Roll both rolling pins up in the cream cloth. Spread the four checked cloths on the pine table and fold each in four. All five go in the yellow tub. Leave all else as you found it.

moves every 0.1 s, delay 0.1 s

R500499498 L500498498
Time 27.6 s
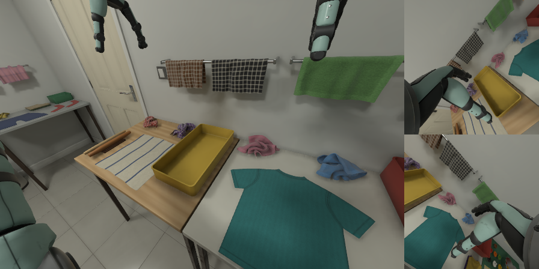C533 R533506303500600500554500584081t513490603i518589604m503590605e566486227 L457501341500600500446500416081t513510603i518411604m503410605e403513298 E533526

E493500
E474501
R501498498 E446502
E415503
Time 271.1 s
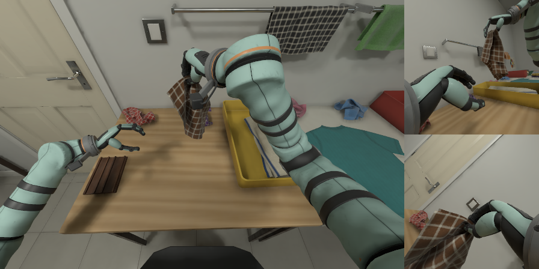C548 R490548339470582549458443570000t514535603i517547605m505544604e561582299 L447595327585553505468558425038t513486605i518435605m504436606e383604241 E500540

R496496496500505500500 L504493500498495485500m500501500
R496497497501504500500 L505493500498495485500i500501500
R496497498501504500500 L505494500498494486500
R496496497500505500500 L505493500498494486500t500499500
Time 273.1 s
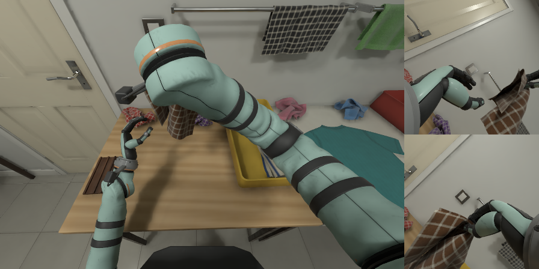C548 R479543336490582557486442580000t514535603i517547605m505544604e544568303 L456580331576454546560523424031t513483605i518439605m504439606e434630225 E500540

hold
hold
hold
L501498499
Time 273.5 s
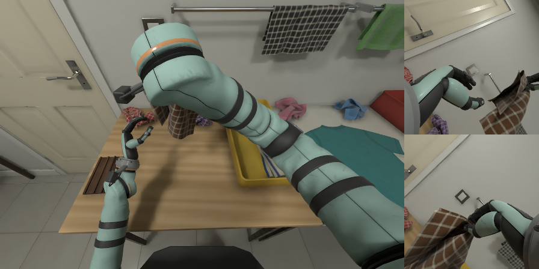C548 R479543336490582557486442581000t514535603i517547605m505544604e544567303 L456579331575453546561522424031t513483605i518439605m504439606e437630224 E500540

hold
hold
hold
hold
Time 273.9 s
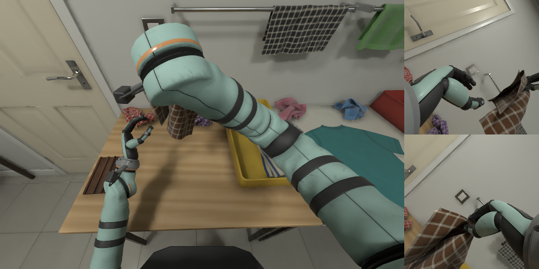C548 R479543336490582557486442581000t514535603i517547605m505544604e544567303 L456579331575453546561522424031t513483605i518439605m504439606e437630224 E500540

hold
hold
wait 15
L505496501
L510492504
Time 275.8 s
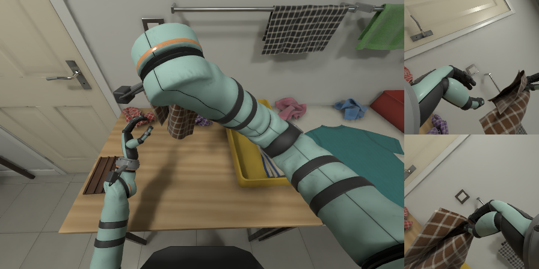C548 R479543336490582557486442581000t514535603i517547605m505544604e544567303 L456579331575453546561522424031t513483605i518439605m504439606e437630224 E500540

L515489508
L518487510t500499500i500501500m500501500
L519486511
L519486510
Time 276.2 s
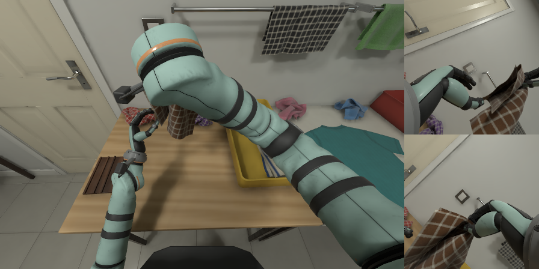C548 R479543336490582557486442581000t514535603i517547605m505544604e544567303 L463575335575453546561522424031t513483605i518439605m504439606e436630230 E500540

L518487510
L518487510
L515489508
L511492505
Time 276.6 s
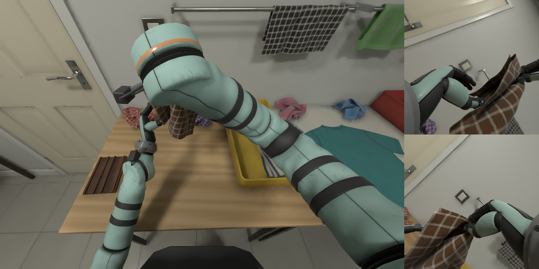C548 R479543336490582557486442581000t514535603i517547605m505544604e544567303 L471569340575453546561522424030t513482605i518440605m504440606e435629239 E500540

L506494502
hold
hold
hold
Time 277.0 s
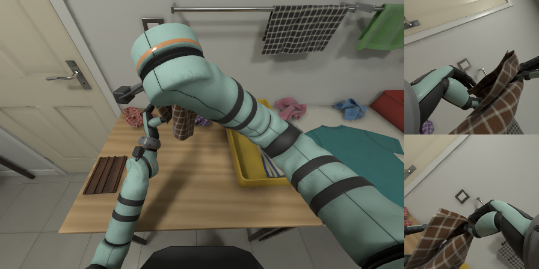C548 R479543336490582557486442581000t514535603i517547605m505544604e544567303 L473568341575453546561522424030t513482605i518440605m504440606e434628242 E500540

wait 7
Lt499497500i500503500m500503500
Lt499495500i500505500m500506500
Lt500495500i500505500
Lt500495500i500505500m500506500
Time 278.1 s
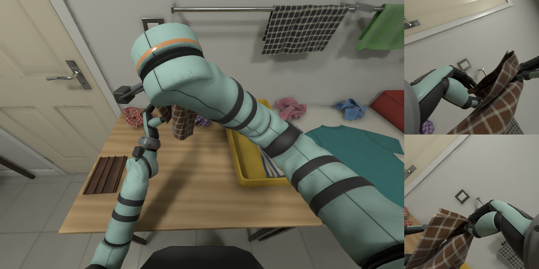C548 R479543336490582557486442581000t514535603i517547605m505544604e544567303 L473568341575453546561522424023t513479605i518443605m504444606e434628242 E500540

Lt500495500i500505500m500506500
Lt500495500i500505500m500506500
Lt500495500i500506500m500506500
Lt500495500i500506500m500506500
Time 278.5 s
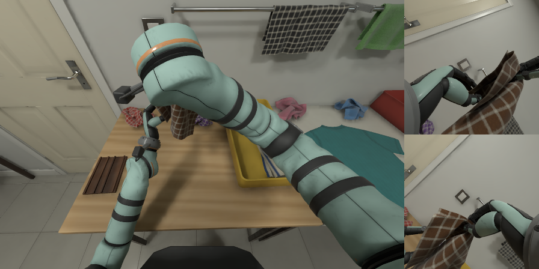C548 R479543336490582557486442581000t514535603i517547605m505544604e544567303 L473568341575453546561522424011t513473605i518449606m504451606e434628242 E500540

Lt500495500i500506500m500506500
Lt500495500i500506500m500506500
Lt500495499i500506499m500506499
Lt500494499i500507498m500506499
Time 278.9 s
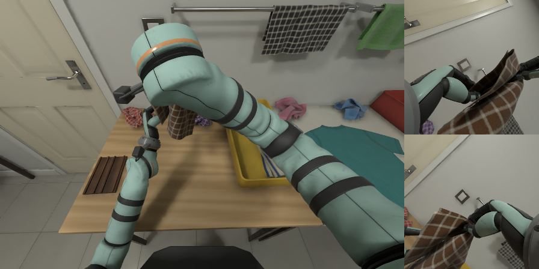C548 R479543336490582557486442581000t514535603i517547605m505544604e544567303 L473568341575453546561522424000t513468605i518455606m504457606e434628242 E500540

Lt500494500i500506498
Lt500497499i500502499m500501499
Lt501484494i498511496m500506497
Lt503472486i497519491m501511494
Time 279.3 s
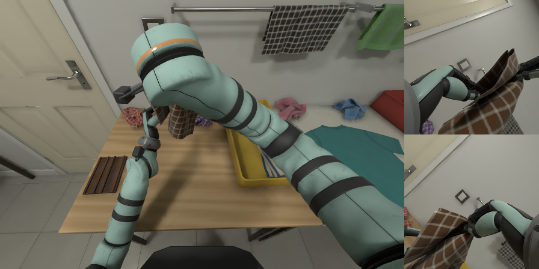C548 R479543336490582557486442581000t514535603i517547605m505544604e544567303 L473568341575453546561522424000t513467605i518457606m503460606e434628242 E500540

Lt505465479i497525486m502513492
Lt505466480m502512493
hold
hold
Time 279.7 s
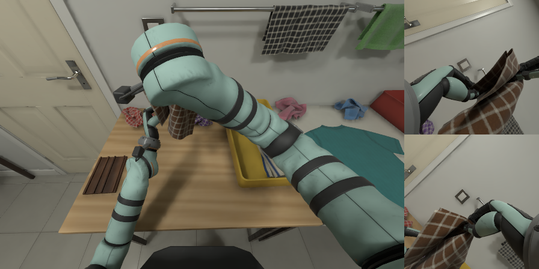C548 R479543336490582557486442581000t514535603i517547605m505544604e544567303 L473568341575453546561522424000t513463604i518459605m504464604e434628242 E500540

hold
hold
hold
hold
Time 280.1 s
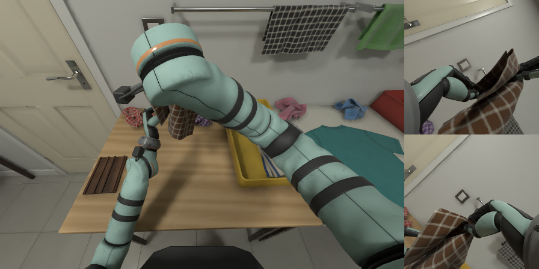C548 R479543336490582557486442581000t514535603i517547605m505544604e544567303 L473568341575453546561522424000t513463604i518458605m504464604e434628242 E500540

R502499499500500501500e506496501 L500498499501501501500
R504500499499500502500t503526487i499480491m499493496e509496502 L500498499501502501500
R507501499498500503500t501512495i500490496m499498498e509500501 L500497499502503501500
R508502499498500504500t499498500i500499499m499503500e507505500 L500497500503505502500
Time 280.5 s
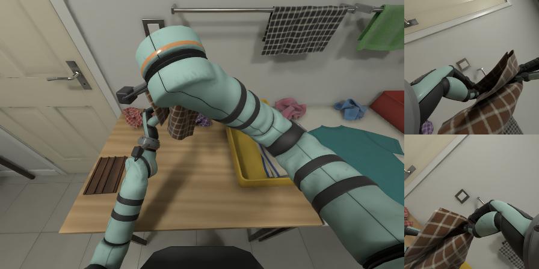C548 R480544336488582556487443581000t514535604i517547606m504544604e546566304 L472568341577453544559524423000t513463604i518458605m504464604e434628242 E500540

R508502499498501504500t499492501i500504500m500507501e507506500 L500497500503505503500
R508502499498500504500t498493501i500502500m500504501 L499497500502505503500
R507501499498500504500t499490501i500507501m500507501 L499496500502505502500
R507502499498500504500t499496500i500503500m500502500 L499496499503505502500
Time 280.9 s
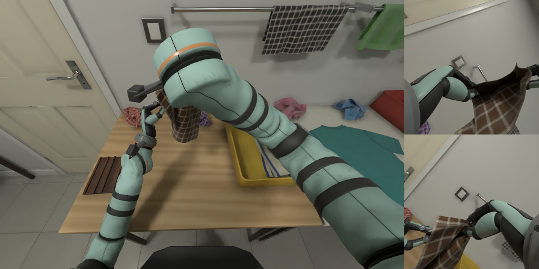C548 R483545336483583553491445583008t513529604i518550605m504550605e549569303 L472567341581455536552529419000t513463604i518458605m504464604e431627245 E500540

R508502498498500504500t500495500i500505500m500505500 L500497499503505502500
R508502499498500504500t500499500i500501500m500501500 L500497500503505503500
R508502500497500504500t500496500i500505500m500505500 L499497500503505503500
R508502499498501504500t500498500i500502500m500502500 L499497500503505502500
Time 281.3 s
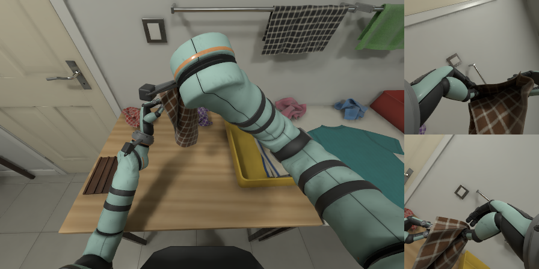C548 R486547336478584550494447585017t512524605i518554606m504554605e551572303 L472567341586456527544534417000t513463604i518458605m504464604e429627247 E500540

R508502499498501504500t500495500i500505500m500505500 L500496500502505502500
R508502499498500504500t500498500i500502500m500502500 L500496499502505502500
R507501499498500504500t500495500i500505500m500505500 L499497499503505503500
R507502499498500504500t500499500i500501500m500501500 L500497500503505503500
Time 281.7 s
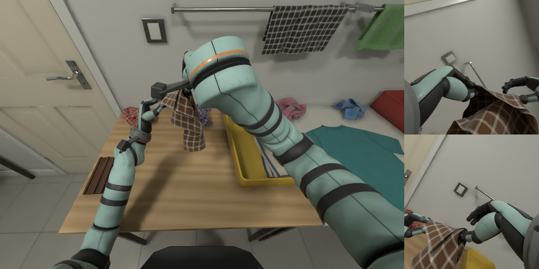C548 R489548336473584548498450586025t512520605i518558606m503558605e554575302 L471566341589458519537539415000t513462604i518458605m504464604e427626250 E500540

R506501499498500503500t500495500i500504500m500504500 L500496500502504502500
R505500499499500502500i500503500m500503500 L500497500501503501500
hold
R501499498
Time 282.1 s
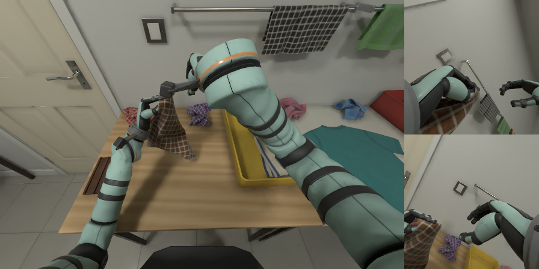C548 R491550336469583546500452588034t512516605i518562606m503562605e556577301 L471565342591460513531542414000t513462603i518458605m504464604e425624252 E500540

hold
hold
hold
hold
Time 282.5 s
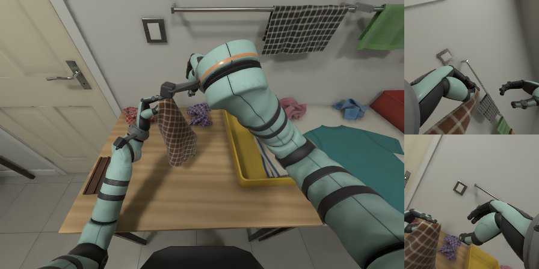C548 R491550336469583546500452588035t512515605i518563606m503563605e556577301 L471565342591460513531542414000t513462603i518458605m504464604e425624252 E500540

hold
hold
hold
hold
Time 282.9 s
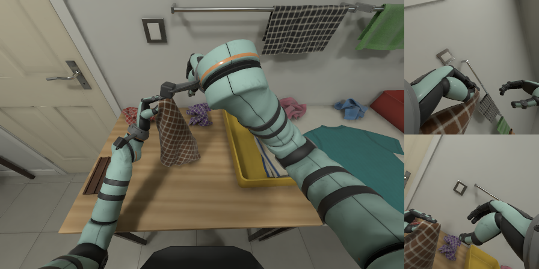C548 R491550336469583546500452588035t512515605i518563606m503563605e556577301 L471565342591460513531542414000t513462603i518458605m504464604e425624252 E500540

R506500498498500503500 L501496499502504502500
R512502497497501506500 L501492501503507504500
R516505498496501508500 L501489502503510507500
R518507498495501510500 L501487503504512509500
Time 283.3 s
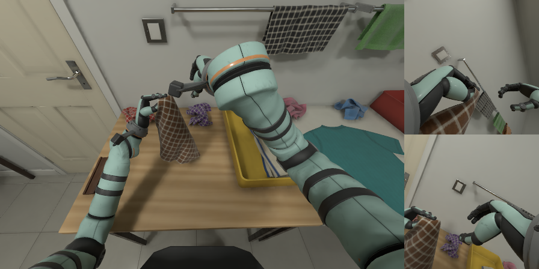C548 R494551336465583544503455589035t512515605i518563606m503563605e558580300 L472564342593463505522545414000t513462603i518458606m504464604e422623255 E500540

R518507498495501511500 L501486503504512510500
R516507499495502511500t501501500 L501485502503512510500
R512508500496502511500 L501485502501511511500
R509508501496502511500t500502500i500499500m500499500 L501485502501510512500
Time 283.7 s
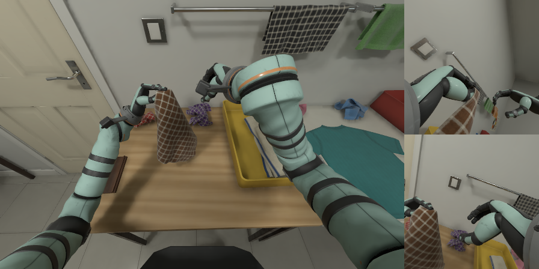C548 R501554335451579538512463592035t512516605i518563606m503563605e564587296 L472558343596478485499551414000t513462603i518458606m504464604e412614266 E500540

R507508503496502511500t500501500 L501484502500510513500
R507508505496502511500 L501484502500509514500
R507509505496502511500t500501500i500499500m500499500 L502484502500507514500
R508509504496502511500i500499500m500499500 L502483502500505515500
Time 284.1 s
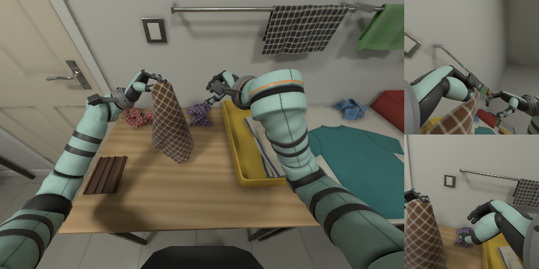C548 R504559337439571535521472594033t513517605i518562606m503562605e567594292 L472553344596497471476549416000t513462603i518457606m504464604e402601276 E500540

R510509503497502511500 L502483502500504516500
R512509502497503512500 L502483501499502516500
R514509501497503512500 L502483501498501516500
R515509500498502511500 L502483501498500516500e487458510
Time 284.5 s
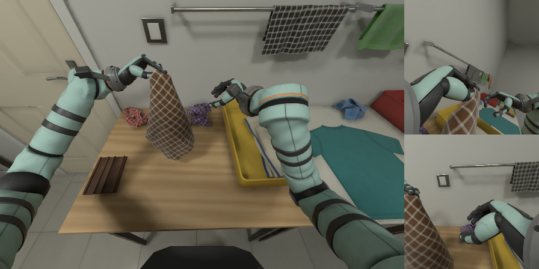C548 R508563339429561534529481594031t513517605i518561606m503561605e570601285 L473547345592520466461540417000t513461603i518457606m504464604e395585283 E500540

R514509500498502510500 L502483501498498516500
R514509501499503510500 L502483501497497515500
R513509501499503510500 L502483500497495515500
R513509501499503510500 L503483500498492515500
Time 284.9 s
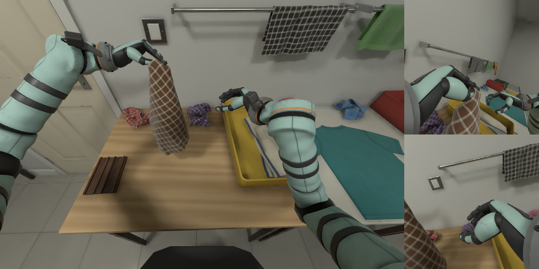C548 R514568340421550536535488593031t513517605i518561606m503561605e574609277 L473541346586539468456527414000t513461603i518457606m504464604e390567286 E500540

R512509501499502510500 L502484500499491513500t504471482
R513509501500502509500 L502485500498490511500
R512509500500502509500 L502485500498489510500
R512508501500502508500 L502485500499489510500
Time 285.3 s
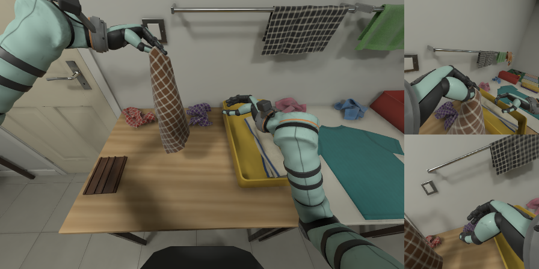C548 R519572341416538538539495592031t513517605i518561606m503561605e576615268 L474535347581554478464516408000t513461603i518457606m504464604e387552286 E500540

R511508501500502508500 L502486499500488509500
R510507500500502507500 L502486499500487508500
R508505500501502505500e504505488 L501489499500489506500
R506504500501501504500e503503492 L500492499500491504500
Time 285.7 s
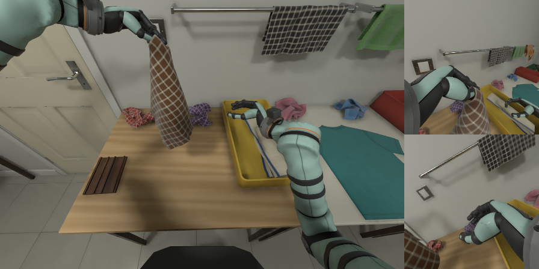C548 R523575342413528540542499591031t513517605i518561606m503561605e576619261 L474530348576565492480512403000t514461603i519456606m504466604e386540285 E500540

Re501502496 L500495499
hold
hold
hold
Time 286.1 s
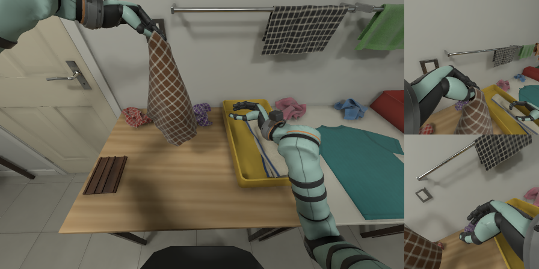C548 R524576342413526541542500591031t513517605i518561606m503561605e577620258 L474528348575566497486511402000t514461603i519456606m504466603e386536284 E500540

hold
hold
hold
hold
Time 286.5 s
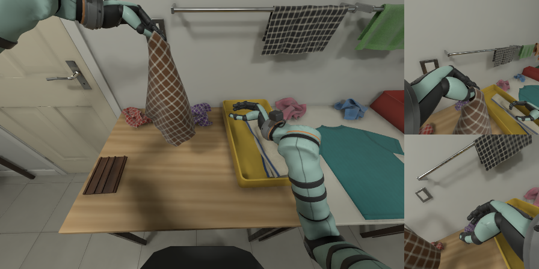C548 R524576342413526541542500591031t513517605i518561606m503561605e577620258 L474529348575566497485511402000t514461603i519456606m504466603e386536284 E500540

R500498499
hold
hold
hold
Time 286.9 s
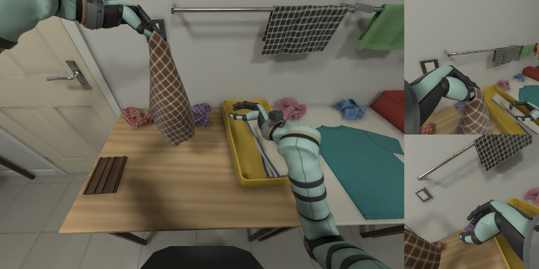C548 R524576342413526541542500591031t513517605i518561606m503561605e577620258 L474529348575566497485511402000t514461603i519456606m504466603e386536284 E500540

hold
hold
hold
hold
